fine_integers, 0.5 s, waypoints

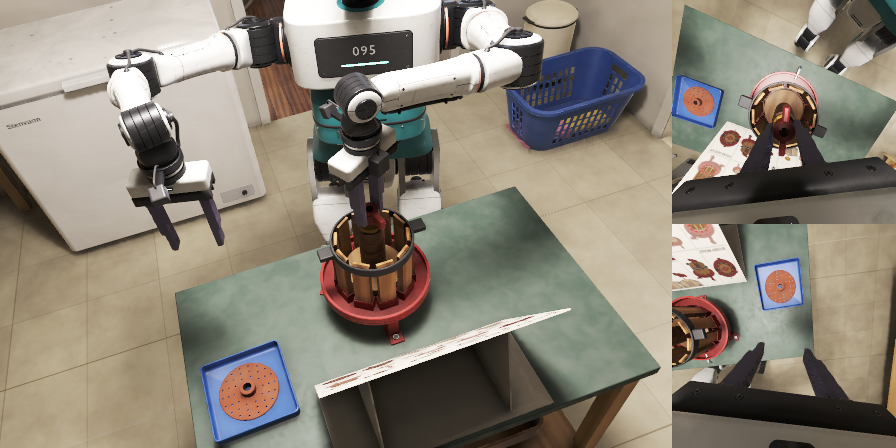R 540 -321 306, 0 0 -100, 6 -100 0, 72. L 474 -8 280, 0 1 -100, -76 65 1, 37. Base. Camera 1183 17 1035, -67 -9 -74, -1 99 -11
53991,-32138,30639,-31396,-875,28,7206,47417,-810,27958,13047,-28566,-95,3654,0,0,0

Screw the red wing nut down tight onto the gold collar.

53988,-32135,30658,-31396,-876,24,7206,47415,-802,27958,13047,-28566,-95,10601,5,1,1
